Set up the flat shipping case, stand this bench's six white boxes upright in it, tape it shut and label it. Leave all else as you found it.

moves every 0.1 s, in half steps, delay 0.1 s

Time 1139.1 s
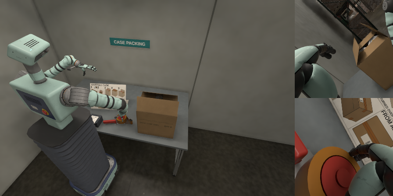C540 R430776500500600500463500593081t512482599i518596599m503596601e449672438 L372657524542590494410543513081t512531588i518390590m503389591e271660512

Rt502528506
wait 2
R497462496 L489506504494488503500
R497424496500500500500e554484441 L478516510487474506500
R502402500e556470449 L471518509485470507500
R498398498 L471518509485470507500
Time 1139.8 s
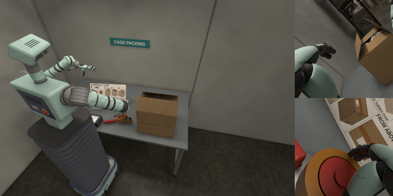C540 R430766500501600500463501593081t514482599i518596599m503596602e458670428 L369659526540591493408540499081t512531588i518390590m503389591e266660510

R496400499 L472518511487470508500
R496404501 L472518513487470508500
R498406500 L472520513485468509500
R498406498t499527506m502487503 L472520513485468509500
R498406498 L472518513485470507500
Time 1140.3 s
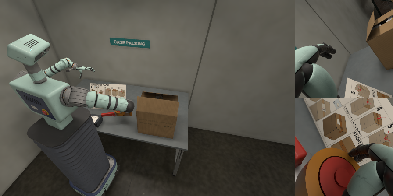C540 R430741500501600500463500593081t514482599i518596599m503595602e468658421 L361665530535593491411531466081t512531588i518390590m503389591e259659507

R498406498 L472518513485470507500
R496404499 L472518511487470508500
R496406499 L472518511487470508500e488500492
R494408501 L474518513485470509500
R491412506500504502500 L478518510485472507500
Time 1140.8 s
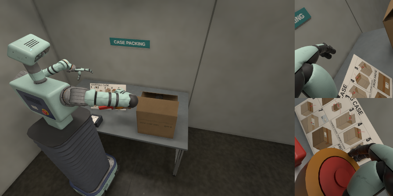C540 R430716500501600500463500593081t513482599i518596600m503595602e475643420 L353671534532594488423518439081t512531588i518390590m503389591e254658504

R486418515500510502500 L491514506489476506500
R480424524498514500500 L510510498493480505500
R473432531498518500500 L534506488495488505500
R467440541500524502500 L554502482496494503500
R462446550500528500500 L567498477
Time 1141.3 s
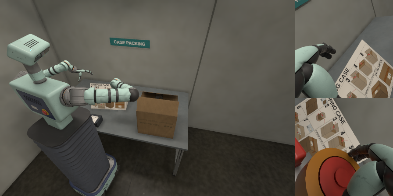C540 R425696506501600500476500597081t513482599i518596600m503595602e474637427 L357675533529594485435508424081t512531588i518390590m503389591e261659508

R457450555500532500500 L574496472
R453452555502534500500 L576496472e579520520
R455456551502532500500 L570496473
R471470530502520500500 L543496480
R489486508
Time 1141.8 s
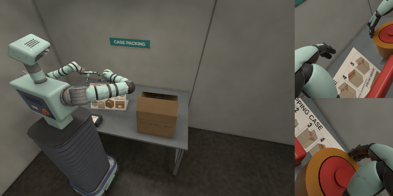C540 R414685521500600500505500600081t513482599i518596600m503595602e465635445 L376675527529594484435507424081t512531588i518390590m503389591e279662513

hold
Rt500526506i497482505m502486502
hold
hold
L498498500
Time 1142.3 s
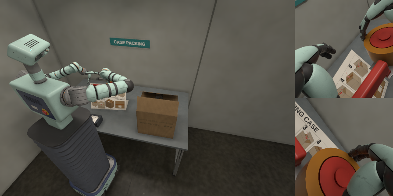C540 R414685521501600500506500600081t513482599i518596600m503595602e465635445 L377675527529594484435508424081t512531588i518390590m503389591e279662513

R498496500 L498498502
hold
hold
hold
L519528490501500496500
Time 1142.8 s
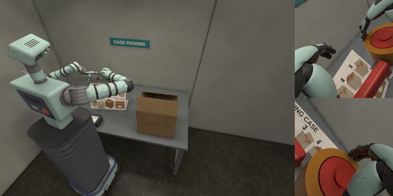C540 R414685522501600500506500600081t513482599i518596600m503595602e465635445 L377675527529594484435508424081t512531588i518390590m503389591e279662513

L537562483500500490500
L543572482500500488500
L539570482500502490500
L526564487501502492500
L511556492
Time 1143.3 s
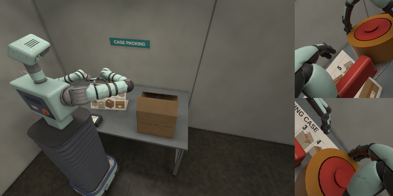C540 R414685522501600500506500600081t513482599i518595600m503595602e465635445 L387694524537591484436513425081t512531588i518390590m503389591e284675504

L501552496
L497546496
L497528496
hold
Ri498484504
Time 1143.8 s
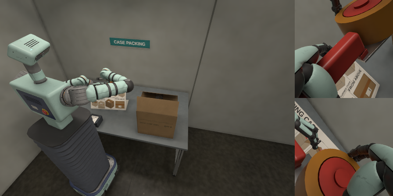C540 R414685522501600500506500600081t513481599i518595600m503595602e465635445 L388704524538591484436513425081t512531588i518390590m503389591e283679500

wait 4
L499496496
hold
hold
hold
Lt504498503
Lt529480509i501497498m500497500
Lt551451505i503495496m500491500
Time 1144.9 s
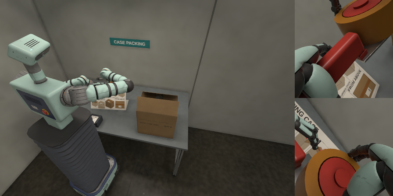C540 R414685522501600500506500600081t513481599i518595600m503595602e465635445 L388703523538591484436513425081t519528592i518389589m503388591e284679500

Lt553423488i504493494m500487498
Lt524410470i503494495m500485494
Lt489422467m500492496
Li501498498
R497498494498500502500t501525506i497483505m503484503 Lt480471487i500505505m501501502
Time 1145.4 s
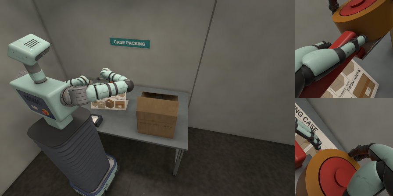C540 R414684522501600501507499600081t514484600i517598599m502597601e465635446 L388704523537592484434514426048t573437570i522381583m503372586e283680500

Lt484486499i499537518m500518514
Rt498523505i498480505m504481503 Lt476492507i496574504m501566517
Lt468500512i496577470m501591485
Lt459504512i498549456m501573455
Lt462500505i500518464m501534454
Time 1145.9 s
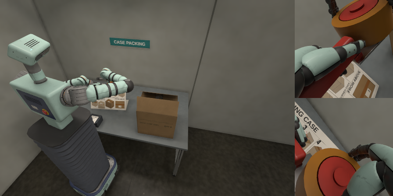C540 R413685522500600500506500600081t514482599i519596599m505595602e465636446 L388703523538591484434514426000t562453587i518459577m504461581e284679500

Rt497524505i496483504m501485502 Lt466492500
Lt468487494i500504477m500501485
Lt469488496i500503475m500500484
R504492497t499512504i498492502m500493501 Lt471485493i500503474m500500482
Rt501500500i499500500m500499500 Lt474484492i500502472m501499481
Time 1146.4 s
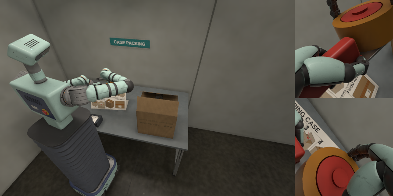C540 R413686522500600500505500600081t514482599i519595600m506594603e465636445 L388703523538591484435514426000t550460589i518462576m504467570e284679500

Rt499499499i500501499m500501499 Lt476482489i499501471m501498480
Rt501498499i499501499m500502499 Lt477480488i499500470m501497479
Rt499494497i500507496m499509495 Lt476478486i499500469m501495479
Rt498490493i499513492m499511492 Lt476477484i499500469m501494478
Rt498490492i499512492m498513490 Lt476476483i499500468m501494478
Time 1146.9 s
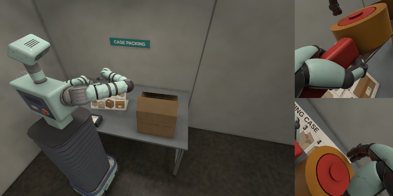C540 R414685522500600500506500600081t514477597i519601596m505601598e465635445 L388704523537592484435513425000t548459588i518463575m504469568e284679500

Lt476474481m501492477
Rt500496496i500504497m499506496 Lt475473480m501494478
R498496498t500498497 Lt475473478i498500468m501492477
Lt475472476m501492475
Lt475472476
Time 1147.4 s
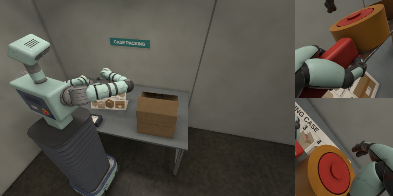C540 R414685522500600500506500600081t513469589i518610590m504611591e465635445 L388704523537592484436512425000t548458588i518463575m505470567e284679500

Lt474472475m500492476
Lm500492474
R497480496 Li497500468m500492475
R497450496 Lt474472475i497499468m501492474
R509436494 Lt473472474
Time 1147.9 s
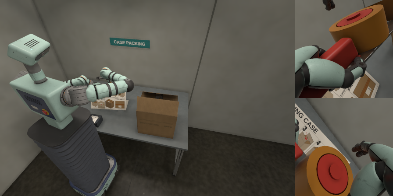C540 R414680522500600500506500600081t513469589i518610590m504611591e466632445 L388704523537592484436512425000t548458588i518463575m504471567e284679500

R524442489 Lm501492473
R541454482 Li496499468m501491474
R555464478
R549476479
R522486488
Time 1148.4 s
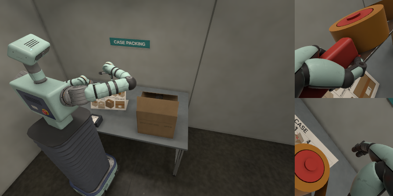C540 R425669518500600500506500600081t513469589i518610590m504611591e471625437 L388704523537592484436513425000t548458588i518463575m505471567e284679500

R502494498500500498500 Li496499468m500491474
R496498501
Li495499468m500491473
R486496499505504505500 L493480505506504499500m500491474
R469492500515508516500 L484454515517514505500
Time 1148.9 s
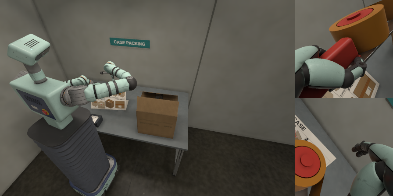C540 R425669518499600502507499600081t513469589i518610590m504611591e472625436 L387703524536592485435513426000t548458588i517463574m504471567e284679501

R458490502520512523500 L479438520526522507500m501491474
R454490503523514526500 L478432522528522507500
R452492503523514526500 L476432525528522507500
R452492503523514524500e494534503 L476434525528524509500
R452492503523514524500 L478434524526524509500
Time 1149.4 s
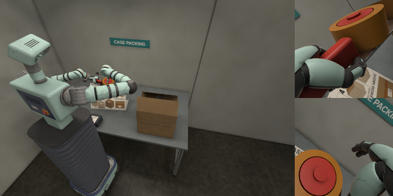C540 R412667520478595524522481596081t513469589i518610590m504611591e471633436 L381686532525597503419523447000t548458588i517463574m505471567e279665512

R454494503523514526500 L478434524526522507500
R454494503523514526500 L478434524526522507500
R453494501523514524500 L478436524526522509500
R452492503523514524500 L476436525528522509500
R452494503523514526500 L476436523526522507500
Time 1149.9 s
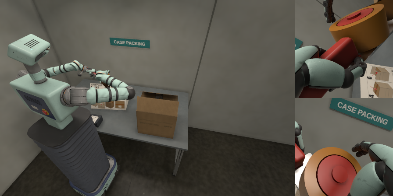C540 R399665522461580546541470586081t513469589i518610590m504611591e466649438 L375670540518595524407524473000t548458588i517463574m505471567e274649518

R452494503523514526500 L478436522526522507500
R452496503523514524500e455568508 L478434524526522507500
R449498501523514524500e447568508 L478432524526522507500i496499468
R449500501521514525500i498494504e440570505 L480432524525520505500
R448502504521514527500i497492506m500498501e436566504 L480426522523520504500
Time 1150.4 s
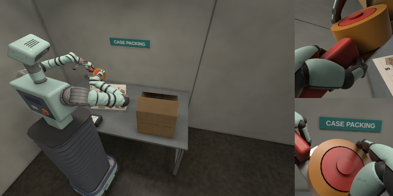C540 R386662524453556568560464571081t513469589i521616584m504614589e453668440 L369654548514588546401516500000t548460588i517464574m504471567e269636520

R446504504521514527500i496490508m499496502e434562504 L479424520523522502500
R457506500514508522500i495489509 L479424520522520500500t473469474
R475508498i494487510m499495502 L480426522520520500500
R489504498500500502500i495487509m500499500 L482430522520520500500
R500500498500500500500i498490507 L482436524521518502500t473469474m502491474
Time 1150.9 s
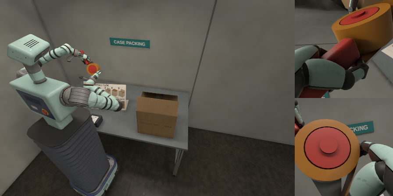C540 R377662526452541578570465562081t513469589i515606592m503609591e442677440 L362636555520575563404504526000t548460588i517464574m504472567e265626520

Ri501500500 L480440524523518506500m502491474
Ri502506497m500501500 L478442524526520507500i497498468
Ri503507496 L478442524524522508500
L476440525524522508500
Ri501502498 L476440525526522509500i498498468
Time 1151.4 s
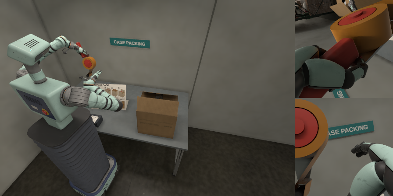C540 R378662526452541577570465562081t513469589i518609591m503611591e442677440 L356620564529560575411487544000t548460588i517464574m504472567e264621519

L478438522526522509500t473471474
L478438522526522509500
L478440524526522509500
L485450517520516509500
L493476505509506504500
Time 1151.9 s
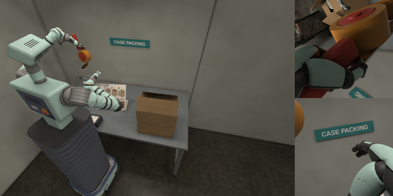C540 R378662526452541577570465562081t513469589i518610589m503611591e442677440 L351605571540544581424467556000t548459587i517464574m505472567e266616520

hold
L501494494
hold
hold
hold
R501498496 L503496493
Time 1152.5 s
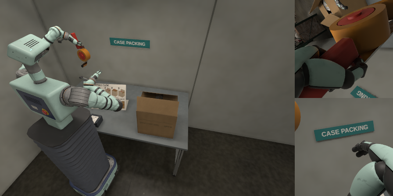C540 R378662526452541577570465562081t513469589i518610589m503611591e442677440 L350604572540543581424466555000t548459587i517464574m505472567e265616520

R503498495 L505496493
L503496495498500498500
R501496496
hold
hold
L501494494 B499494498
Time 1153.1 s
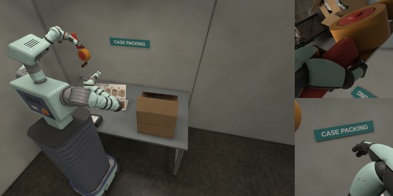C540 R378662526452541577570465562081t513469589i518610589m503611591e442677440 L351605572540543581424467556000t548459587i517464574m505472567e266616520

B496484495
B493473492
B491463489
B489454486
B486446484
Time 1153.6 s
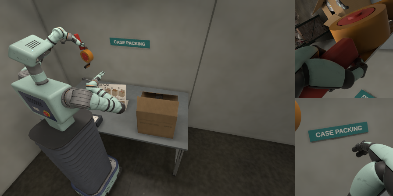C540 R391662517454541579572465560081t513469589i518610589m503611591e457677425 L365605563543543580425467558000t548459587i517464574m505472567e283616512

B485441482
B484438481
B484438481
B485439482
B486442482
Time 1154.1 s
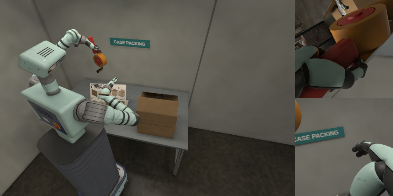C540 R425662491460541582576465555081t513469589i518610589m503611591e483677397 L403605539548543577430467563000t548459587i517464574m505472567e316616495

B487448484
B488455486
B491463489
B494473492
B496485496
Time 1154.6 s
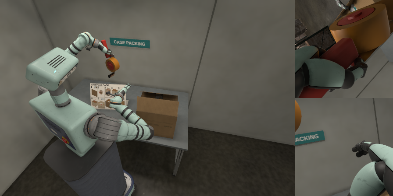C540 R451662470464541584579466551081t513469589i518610589m503611591e500677376 L431604519552543574433466566000t548459587i517464574m505472567e338616481

B499494498
B505492497
Li498499468 B512483493
B518473489
B523464486
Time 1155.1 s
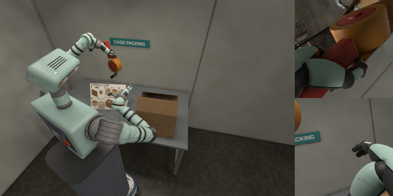C540 R456662469466542584579465549081t513469589i518610589m503611591e510677372 L436605519554543573434468568000t548459587i517464574m505472567e351616482

B528456483
Lm502491474 B531450480
B533447479
B533447479
B532449480
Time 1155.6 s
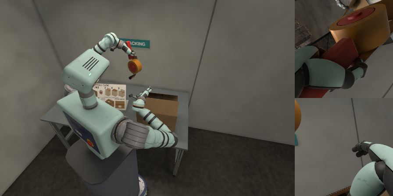C540 R498662463472541587583466543081t513469589i518610589m503611591e542677363 L484605514558543569440466572000t548459587i517464574m505472567e391616485

B530452481
B527457483
B522465486
B517474490
B511484494
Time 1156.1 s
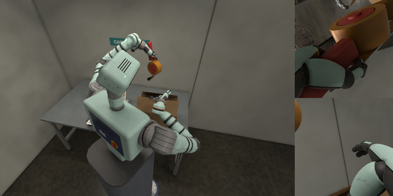C540 R532662456477541588586466538081t513469589i518610589m503611591e566677355 L520605508563543565444466576000t548459587i517464574m505472567e423616485

hold
hold
hold
hold
hold
